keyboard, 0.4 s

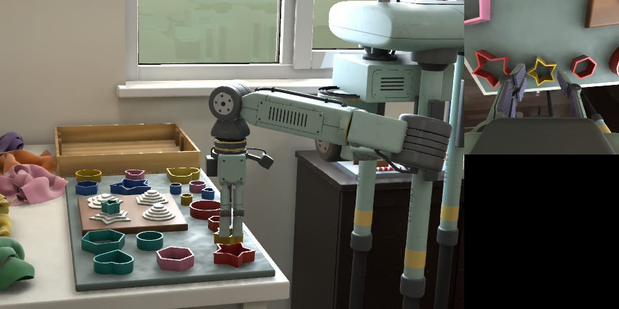R 4 491 1409, 0 100 0, -13 1 99, 59. Base. Camera 547, 1 24 97, 100 -2 0

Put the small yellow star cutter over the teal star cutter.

> a1 f13 x18
